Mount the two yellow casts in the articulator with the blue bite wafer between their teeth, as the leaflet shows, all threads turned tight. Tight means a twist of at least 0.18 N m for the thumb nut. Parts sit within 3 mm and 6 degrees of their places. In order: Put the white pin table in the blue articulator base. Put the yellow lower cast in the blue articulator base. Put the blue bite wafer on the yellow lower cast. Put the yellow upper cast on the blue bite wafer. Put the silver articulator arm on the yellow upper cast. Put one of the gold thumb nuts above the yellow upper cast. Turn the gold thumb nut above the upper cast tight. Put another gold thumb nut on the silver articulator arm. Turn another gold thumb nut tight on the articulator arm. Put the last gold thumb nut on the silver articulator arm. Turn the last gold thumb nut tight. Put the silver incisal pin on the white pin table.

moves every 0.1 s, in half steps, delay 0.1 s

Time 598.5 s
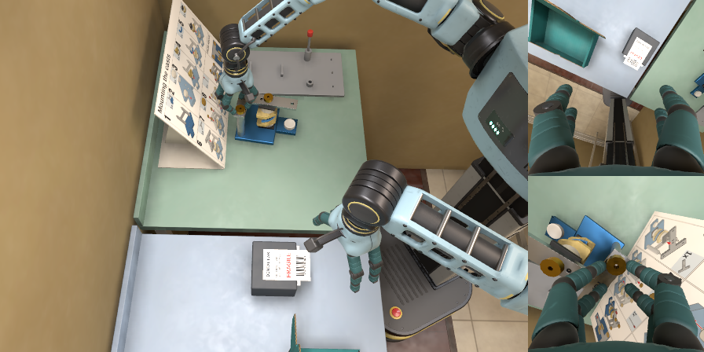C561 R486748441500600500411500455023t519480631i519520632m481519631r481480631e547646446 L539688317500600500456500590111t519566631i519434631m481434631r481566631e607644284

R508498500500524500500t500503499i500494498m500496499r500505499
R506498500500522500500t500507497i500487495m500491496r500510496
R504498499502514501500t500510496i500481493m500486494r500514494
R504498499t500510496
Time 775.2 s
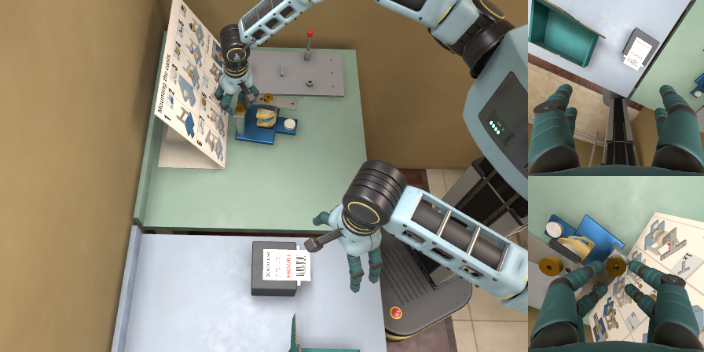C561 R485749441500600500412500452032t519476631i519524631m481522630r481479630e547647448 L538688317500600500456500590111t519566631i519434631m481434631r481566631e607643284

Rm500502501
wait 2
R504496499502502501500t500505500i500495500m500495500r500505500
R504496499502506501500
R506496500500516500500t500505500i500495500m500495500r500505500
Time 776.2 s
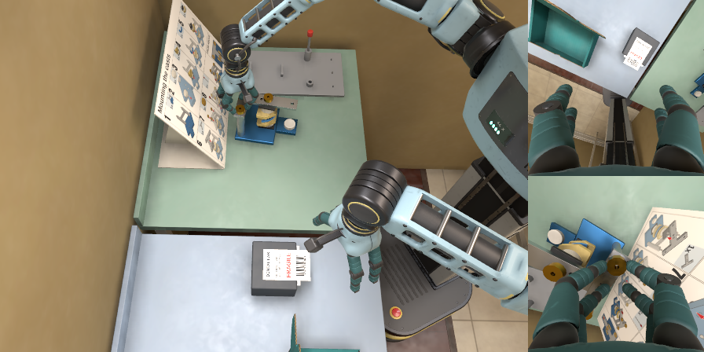C561 R486748441500600500407500464022t519481632i519520632m481516631r481485631e547646447 L539688317500600500456500590111t519566631i519434631m481434631r481566631e607643284

Rt500511496i500482493m500487494r500513494
Rt500510496
Rt500512496i500482494m500491497r500509497
Rm500495498r500505498
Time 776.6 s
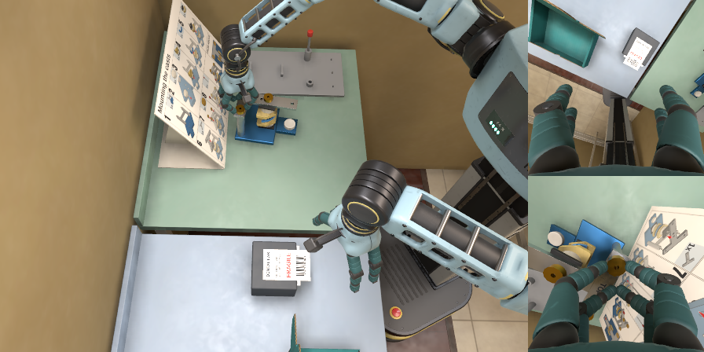C561 R486749441500600500407500464019t519483631i519519631m481507627r481494627e547646447 L539688317500600500456500590111t519566631i519434631m481434631r481566631e607643284

Rt500511496
hold
Rt500508497i500486495m500496498r500504498
R502496499500498500500t500503499i500495498m500499499r500501499
R502496499500496500500t500499500i500501500m500501500r500499500
R501496498500490500500t500497500i500503500m500503500r500497500
R501498498500484500500t500495500i500505500m500505501r500495501
R501498498500480500500t500494500i500507500m500511502r500488502
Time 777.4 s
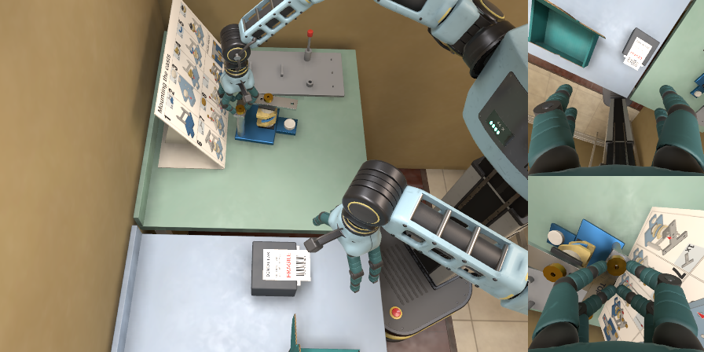C561 R486748441500600500408500461024t519480631i519521631m481508627r481492627e547646447 L539688317500600500456500590111t519566631i519434631m481434631r481566631e607643284

R501498498500480500500i500503500m500512503r500487503
Rt500498500i500500499m500511503r500489503
Ri500498500r500493502
Rt500501500m500505501r500496501
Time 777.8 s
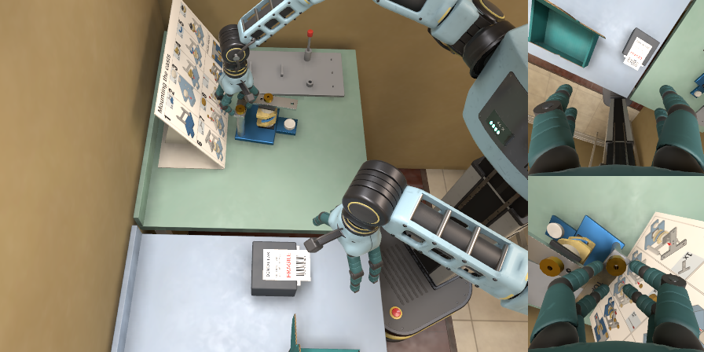C561 R485748441500600500412500452033t519475631i519525631m481519630r481481630e547647447 L538688317500600500456500590111t519566631i519434631m481434631r481566631e607643284

Rr500497500
Rr500498500
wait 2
R504498499500502500500t500505500i500494500m500496500r500505500
R506498500500506500500
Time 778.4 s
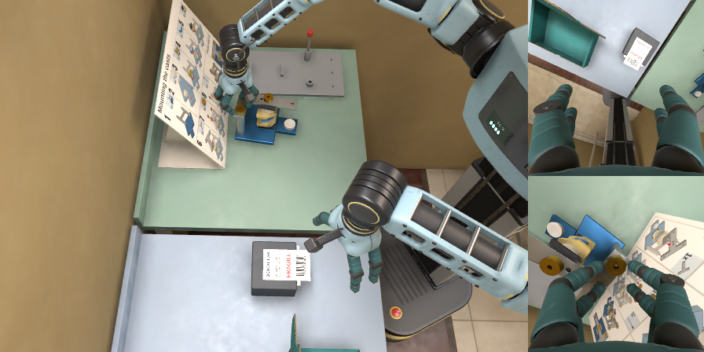C561 R485748441500600500412500452031t519476631i519524631m481524631r481477631e547647447 L539688317500600500456500590111t519566631i519434631m481434631r481566631e607643284

R506498500502516501500t500505500m500496500
R508498502501524502500t500505500i500499500m500496500r500505500
R508498502499522502500t499500500m500496500r500504500
R506498500500514500500m500496500r500504500
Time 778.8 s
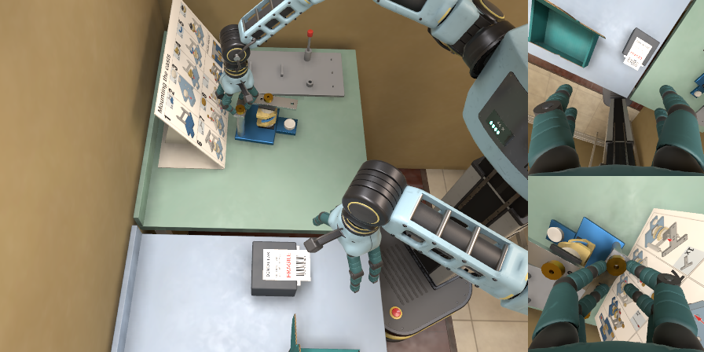C561 R486748442500600500407500462023t519481631i519521632m481518631r481483631e547646447 L539688317500600500456500590111t519566631i519434631m481434631r481566631e607643284

Rt500503499i500495498m500498499r500502499
Rt501508497i500488496m500493497r500507497
Rt501512496i500483494m500488495r500512495
Rt500512496i500482494m500487495r500513495
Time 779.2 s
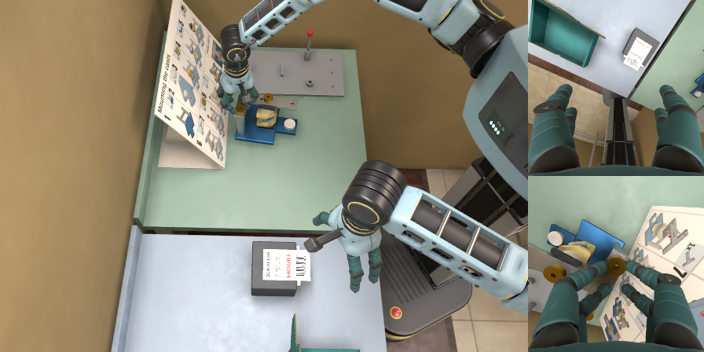C561 R486749442500600500406500465021t519482631i519519631m481514629r481487629e547646447 L538688317500600500456500590111t519566631i519434631m481434631r481566631e607643284

hold
Rm500495498r500505498
Ri500482493
Rt500508498i500486496m500497499r500503499
Rt500503500i500495499m500499500r500501500
R502496499499496502500t500499500i500501500m500501500r500499500
R502496499500488500500t500497500i500503500m500503500r500497500
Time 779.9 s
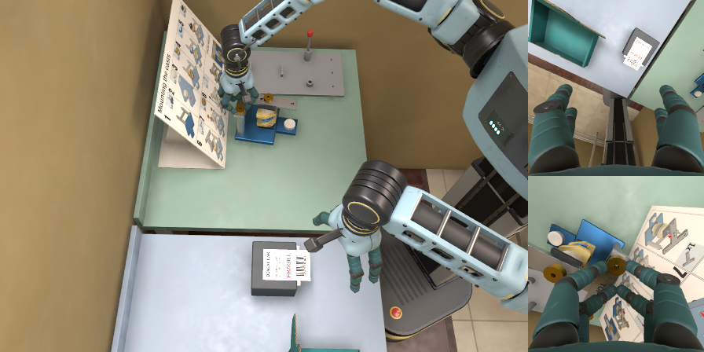C561 R486749441500600500407500464021t518482631i519520631m481507627r481494627e547646447 L539688317500600500456500590111t519566631i519434631m481434631r481566631e607643284

R501498498500482500500t500495499i500505499m500505500r500495500
R501498498500480500500t500494499i500506499m500511502r500488502
R501498498500482500500t500496500i500503500m500512503r500487503
R501498498500488500500i500501500m500510503r500489503
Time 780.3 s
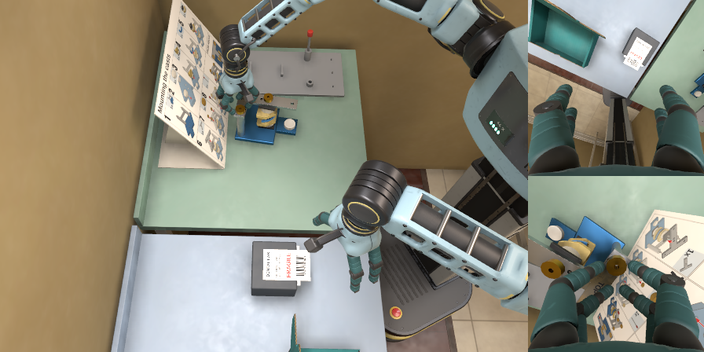C561 R486749441500600500411500454032t518476630i519525631m481516629r481485629e547647447 L538688317500600500456500590111t519566631i519434631m481434631r481566631e607643284

R502498499i500499500m500507502r500492502
hold
Rm500503501
Ri500499500
hold
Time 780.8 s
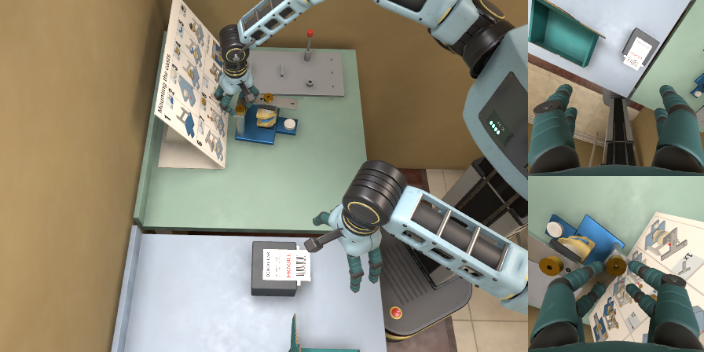C561 R485749441500600500412500452032t518476631i519524631m481523631r481477631e547647447 L539688317500600500456500590111t519566631i519434631m481434631r481566631e607643284

hold
R504496499499502502500t500510500i500495500m500495500r500504500
R504496499499506502500
R506496500500516500500t500505500i500495500m500495500
R506498500500524500500t500499500i500498500m500495500r500504500
R506498500500522500500i500500499m500495500r500504500
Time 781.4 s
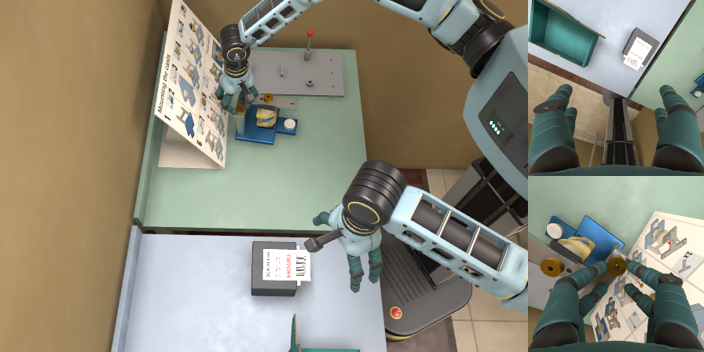C561 R486748441500600500410500457023t518481632i519521631m481519631r481480631e547646447 L539688317500600500456500590111t519566631i519434631m481434631r481566631e607643284

R506498500500516500500
Rt500503499i500496499m500498499
Rt500508498i500490498m500493497r500507498
Rt500512496i500484495m500487494r500512495
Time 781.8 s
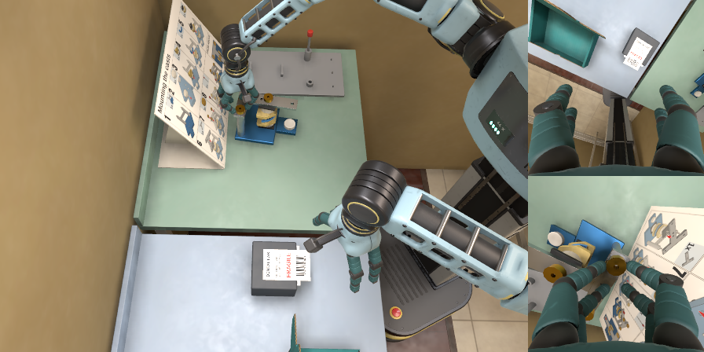C561 R486748441500600500406500465023t518481631i519520631m481515631r481484631e547646447 L538688317500600500456500590111t519566631i519434631m481434631r481566631e607643284

Rt500511496i500483494m500486494r500513494
Rt500512496i500482494r500510496
Rt500511496m500494498
hold
Rt500508497i500487495m500496498r500504498
R502498499500498500500t500503499i500495498m500499499r500501499
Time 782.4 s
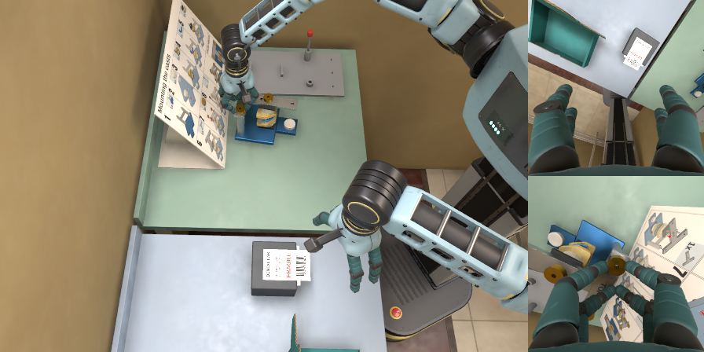C561 R486748442500600500406500465019t518483631i519519631m481505627r481493628e547646447 L539688317500600500456500590111t519566631i519434631m481434631r481566631e607643284

R502498499500494500500t500499500i500501500m500501500r500499500e499510504
R502498499500488500500t500497500i500503500m500503500r500497500
R501498498500484500500t500495500i500505500m500505500r500495500
R501498498500482500500t500494500i500506500m500512502r500490502
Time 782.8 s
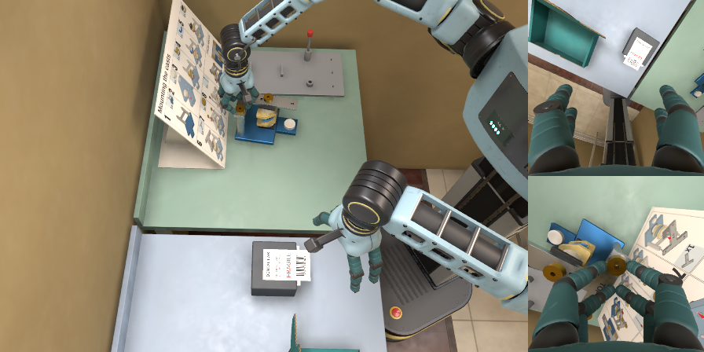C561 R486748441500600500408500460026t518480631i519522631m481508627r481490628e547647448 L539688317500600500456500590111t519566631i519434631m481434631r481566631e607643284

R501498498500482500500t500496500i500504500m500513503r500489503
Ri500501500m500512503r500490503
R502496499i500499500m500508502r500493502
R502496499501498502500m500505501
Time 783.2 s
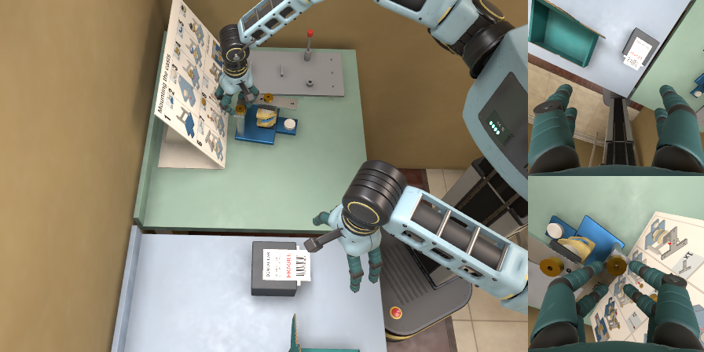C561 R486749441500600500412500453033t518476631i519525631m481521630r481479631e547647448 L538688317500600500456500590111t519566631i519434631m481434631r481566631e607643284

Rm500503501r500497500
Ri500499500r500498500
R504498499500500500500
hold
Rt500506500i500495500m500495500r500504500
R504498499500502500500t500510500
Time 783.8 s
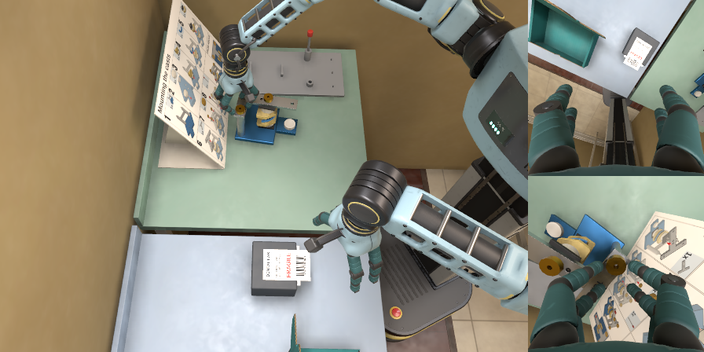C561 R485748441500600500412500453032t518476631i519524631m481523631r481476631e547647448 L539688317500600500456500590111t519566631i519434631m481434631r481566631e607643284

R506498500500508500500t500505500m500495500r500504500
R506498500500516500500t500499500i500495500m500495500r500504500
R506498500500524500500t500499500i500501500m500495500r500504500
R506498500500520500500t500499500r500504500
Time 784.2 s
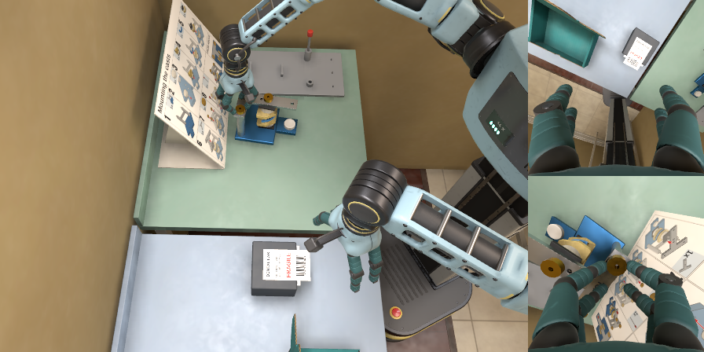C561 R486748441500600500409500458024t518480631i519521631m481517631r481481631e547647448 L539688317500600500456500590111t519566631i519434631m481434631r481566631e607643284

Rt500501500i500498500m500499500r500501500
R504498499t500506498i500490497m500494497r500506498
Rt500510497i500484495m500488495r500511496
Rt500512496i500482493m500485494r500514494
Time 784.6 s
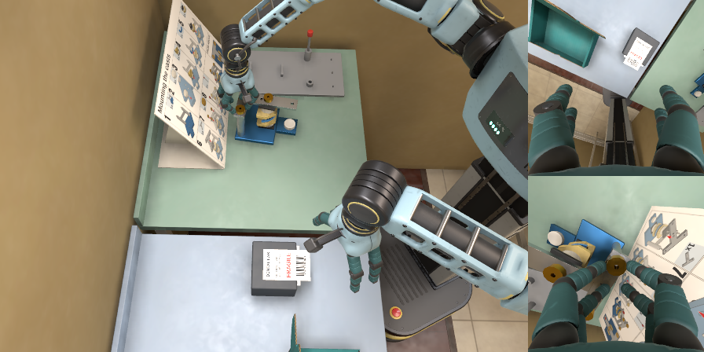C561 R486749441500600500407500464021t518482631i519519631m481513630r481485630e547646447 L539688317500600500456500590111t519566631i519434631m481434631r481566631e607643284

hold
Ri500482493r500507497
Rt500508497i500487495m500496498r500504498
R504496499500498500500t500503500i500495499m500499500r500501500
R502496499500496500500t500499500i500501500m500501500r500499500
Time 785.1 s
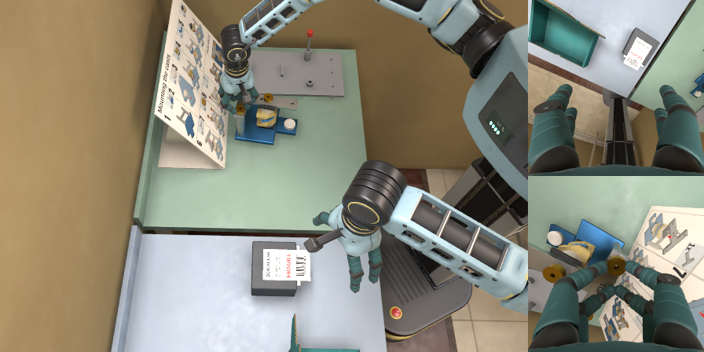C561 R486749442500600500407500464020t519482631i519519631m481505627r481492627e547646447 L538688317500600500456500590111t519566631i519434631m481434631r481566631e607643284

R502498499500488500500t500497500i500503500m500504500r500497500
R501498498500482500500t500495500i500505500m500505500r500495500
R501498498500480500500t500494500i500506500m500513502r500490502
R501498498500482500500t500496500i500504500m500513503r500489503
